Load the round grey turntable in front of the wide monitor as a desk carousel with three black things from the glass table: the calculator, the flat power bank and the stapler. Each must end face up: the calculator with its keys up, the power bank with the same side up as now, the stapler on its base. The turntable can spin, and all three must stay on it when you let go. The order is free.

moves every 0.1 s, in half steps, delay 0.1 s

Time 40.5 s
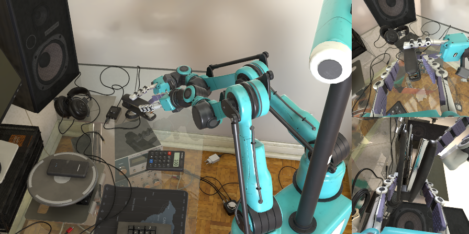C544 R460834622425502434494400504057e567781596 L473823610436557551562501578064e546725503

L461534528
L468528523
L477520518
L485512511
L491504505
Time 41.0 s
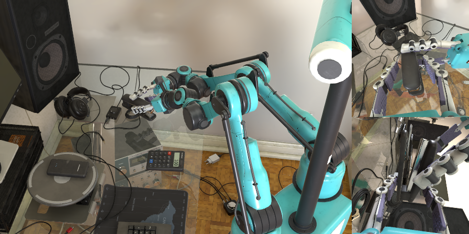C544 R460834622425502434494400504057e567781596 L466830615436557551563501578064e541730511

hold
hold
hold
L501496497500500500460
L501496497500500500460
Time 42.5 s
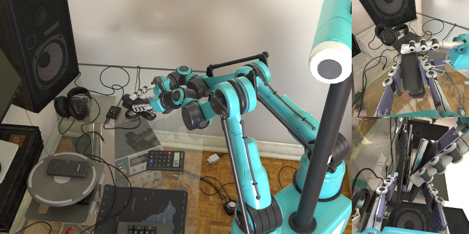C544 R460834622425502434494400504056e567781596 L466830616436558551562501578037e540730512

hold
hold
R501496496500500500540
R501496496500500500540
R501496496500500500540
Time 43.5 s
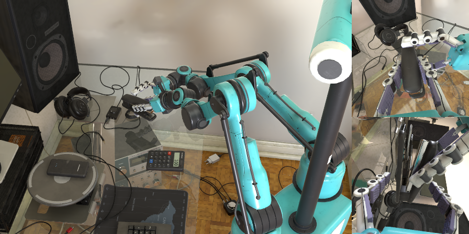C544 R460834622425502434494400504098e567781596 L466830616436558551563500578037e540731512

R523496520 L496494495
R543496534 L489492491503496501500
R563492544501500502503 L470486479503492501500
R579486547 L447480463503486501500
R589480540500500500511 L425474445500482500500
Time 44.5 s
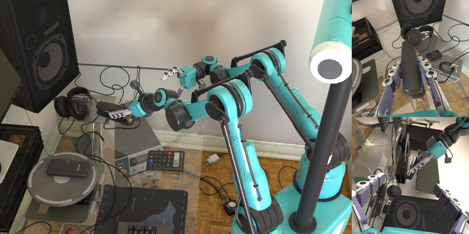C544 R491827633425501434495400504116e581769602 L439823595426558535543500590037e535728505

R530486496 L405478405501474502500
R513492496 L408480402501472502500
L413484398501472502500
L416486395501472502500
L420490394501474502500
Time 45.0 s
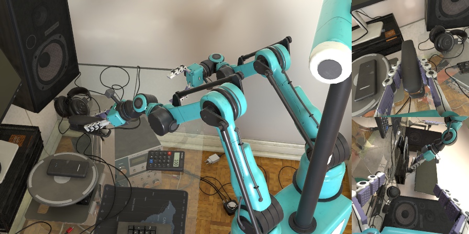C544 R493826632425501434495400504116e583767602 L421820576421557522526500597037e531728500

L425494394501474502500
L437504405500478500500
L454516425500482500500
L473524450
R502496499 L487522475501494502500
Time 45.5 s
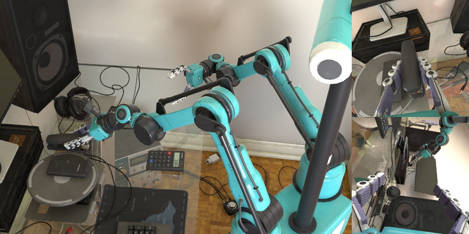C544 R493826632425501434495400504116e583767602 L407823557419557509511499599037e526729498

L497514491
hold
hold
L502496499
hold
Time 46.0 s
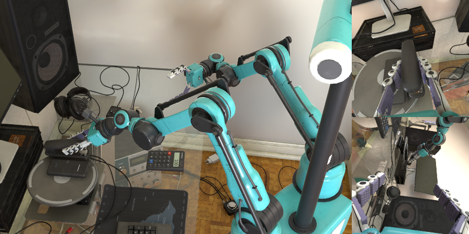C544 R493826632425501434495400504116e583767602 L407825557418557509510499599037e524730498

hold
L501498497
L501502497
L503506497
L504508499
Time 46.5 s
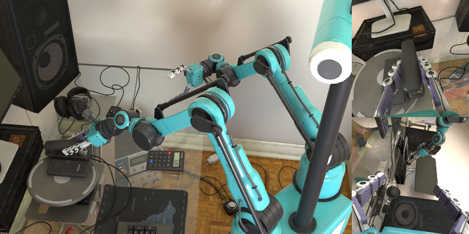C544 R493826632425501434495400504116e583767602 L407826557418557509510499599037e524731499

L504508499
L502506499
L502506499
L502508499
L501508497
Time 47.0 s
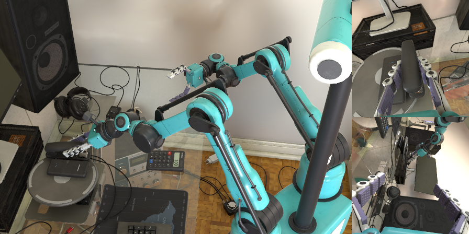C544 R493826632425501434495400504116e583767602 L407829557418557509510499599037e523732500

L501504497
L501502497
hold
hold
L502496499
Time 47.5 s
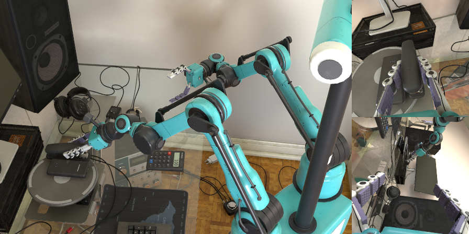C544 R493826632425501434495400504116e583767602 L407830557418556509511500599037e522732500

hold
hold
hold
hold
hold
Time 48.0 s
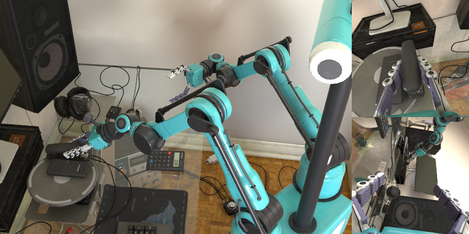C544 R493826632425501434495400504116e583767602 L408829557418557509510499599037e522732500

L499496498499500498510
hold
hold
hold
hold
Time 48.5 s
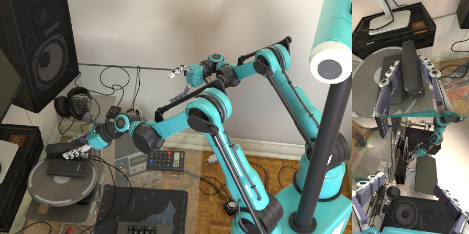C544 R493826632425501434495400504116e583767602 L407829557419557509510500599047e522732500

L502498499
hold
hold
hold
L501490497
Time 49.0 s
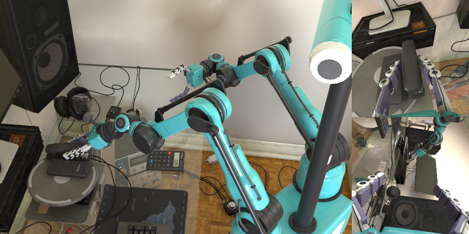C544 R493826632425501434495400504116e583767602 L407830557419557509510500599047e522732500

L501478497
L502456499
L504436501
L517424507
L534424514500500500505
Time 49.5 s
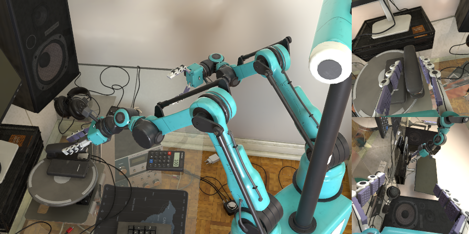C544 R493826632425501434495400504116e583767602 L408821557419558509510500599047e527728497

L562440528499500498500
L585456539499498498523
L606476545499498496500
L616490544501498496524
L621504540500498494500
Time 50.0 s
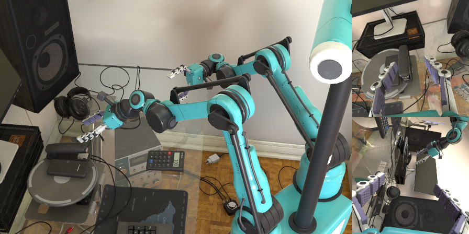C544 R493826632425501434495400504116e583767602 L426812565420560507509500600081e538724494

L621514535500498494524
L622526531500498494500
L622534525500498494518
L620544517500498494500
L616552512500498494500
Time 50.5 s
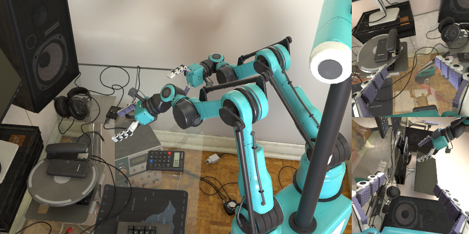C544 R493826632425501434495400504116e583767602 L452818572422563506508500600116e546722494

L612562507500498494500
L609568504500498494500
L605576499499498492500
L602580496
L596586491499498492500
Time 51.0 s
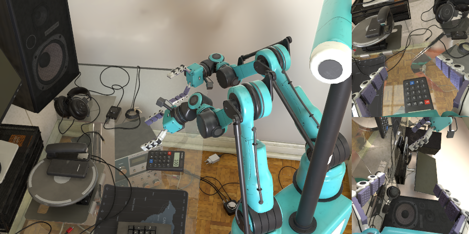C544 R493826632425501434495400504116e583767602 L478835573424565505506500600116e549724501

L589588489
L574586488
L557578487498500494500
L535558491
L519536494
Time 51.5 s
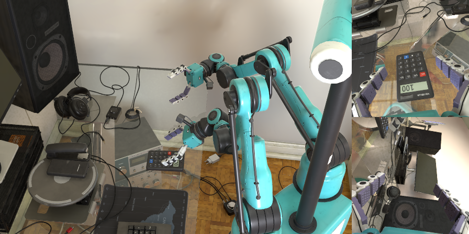C544 R493826633425501434495400504116e583767602 L491850571426567505506500600116e550731515

L507516496
hold
hold
hold
hold
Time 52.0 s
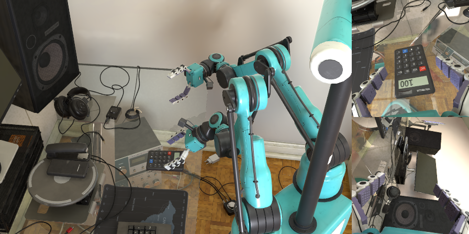C544 R493826632425501434495400504116e583767602 L491853571427568504506500600116e550732517

hold
hold
L499498496
hold
hold
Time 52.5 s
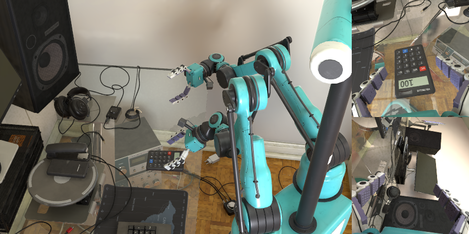C544 R493826633425501434495400504116e583767602 L491853571427568504506500600116e550732517

hold
L499500498
L497504497
L492512496502500499500
L490518495
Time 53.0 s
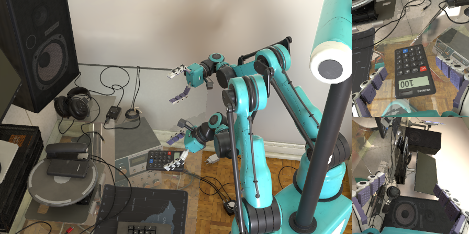C544 R493826632425501434495400504116e583767602 L491854570427568504506500600116e549732518

L490520495
L494518496
L497512497
L499506498499502498500
L499502498
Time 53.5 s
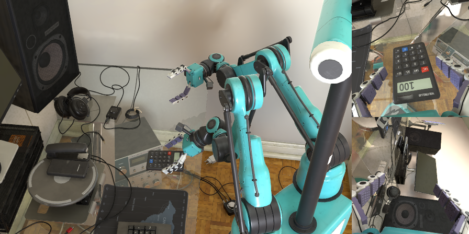C544 R493826633425501434495400504116e583767602 L489858570427568505506500600116e547735521

hold
hold
L499498498500500500460
L501498497500500500460
L501496497500500500460
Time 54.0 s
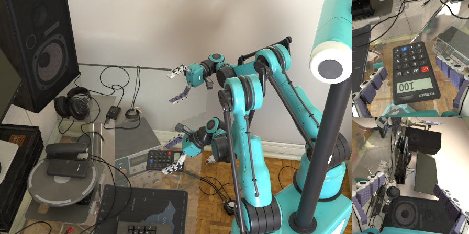C544 R493826633425501434495400504116e583767602 L489858570427569505507500600096e547735521

L501496497500500500460
L499496498500498500490
L499498498500500500490
L499498498500500500490
hold
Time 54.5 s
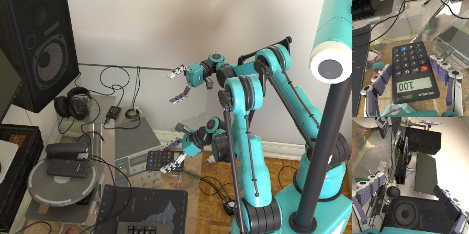C544 R493826633425501434495400504116e583767602 L489858570427569505507500600092e547735521

hold
hold
hold
L499490498
L499478498
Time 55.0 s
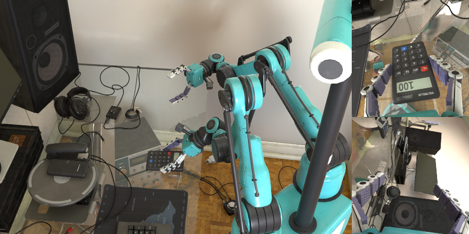C544 R493826633425501434495400504116e583767602 L489858570427569505507500600091e547735521

L499456498
L499434498
L497414497503500501500
L488404496
L468400494
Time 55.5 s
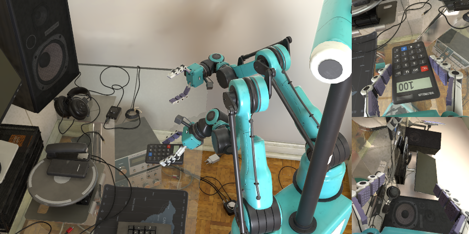C544 R493826632425501434495400504116e583767602 L488842570428569505507500600091e550727508

L447402492
L425406489
L408412484
L399416477
L396422472
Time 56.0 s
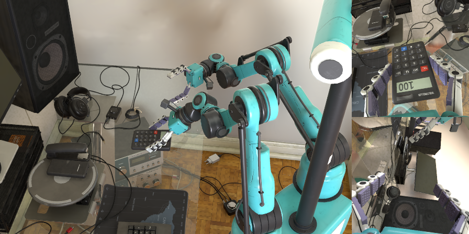C544 R493826632425501434495400504116e583767602 L473825568428569505507500600091e551720490

L394428466
L390434461
L388442455
L388450449
L389460440
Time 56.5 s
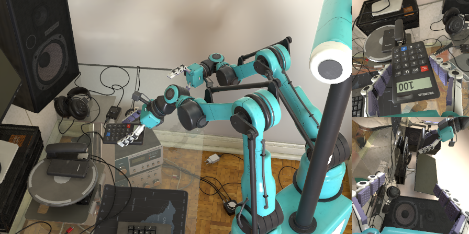C544 R493826632425501434495400504116e583767602 L450812560428569505507499600091e550719483

L389470434
L391480427
L394490422499500503500
L398500416
L401508413
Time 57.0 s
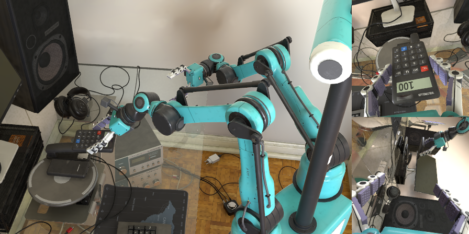C544 R493826632425501434495400504116e583767602 L424809543427569505507500600091e545719481

L406518409
L414526406
L420536405
L428544406
L443552418
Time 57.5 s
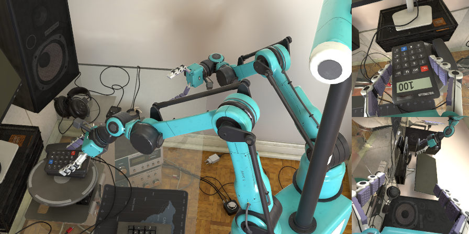C544 R493826632425501434495400504116e583767602 L406816523427568506507500600091e536722481

L458562436
L477566461
L491566480
L499550492
L501532497500500500500
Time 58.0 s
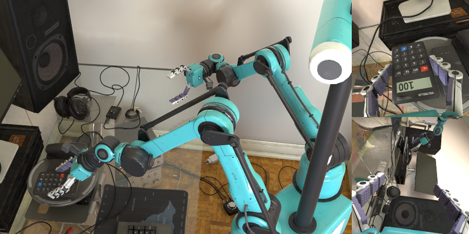C544 R493826632425501434494400504116e583767602 L402829517427568505507500600091e525726483

L502514499
hold
hold
hold
hold
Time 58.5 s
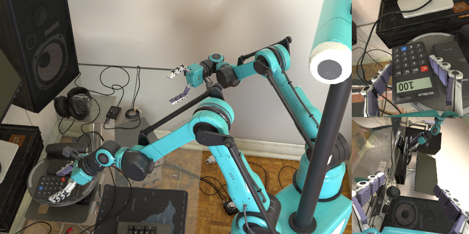C544 R493826632425501434495400504116e583767602 L402831517427568505507500600091e523727484

hold
hold
L504494501
hold
hold
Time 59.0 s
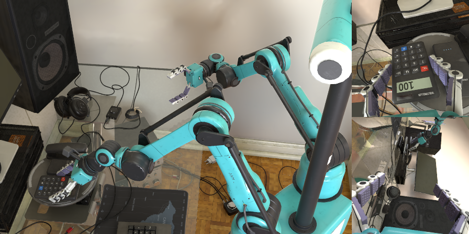C544 R493826632425501434495400504116e583767602 L402831517427568505507500600091e523726484

hold
hold
L500500500
L500504500
L500508500
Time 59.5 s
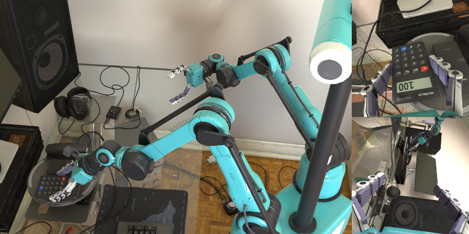C544 R493826632425501434495400504116e583767602 L402832517427568505507500600091e523727484

L500508500
L501510497
L501510497
L501510497
L500510500
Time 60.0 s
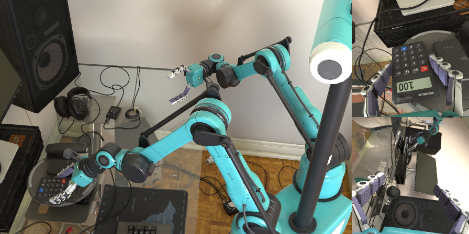C544 R493826632425501434495400504116e583767602 L402835517427568505507500600091e521728485

L502508499
L502506499
L502502499
L502500499
L502500499500500500510
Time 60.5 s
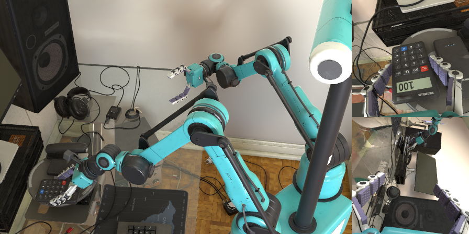C544 R493826632425501434495400504116e583767602 L402836517427568505507500600092e520729485

L502500499501500502508
hold
hold
hold
hold
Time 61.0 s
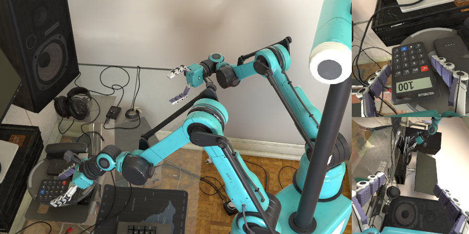C544 R493826632425501434495400504116e583767602 L402837517427568505507500600100e520729485

L500490500
L502480499
L504462499
L507442496500500500505
L519426494
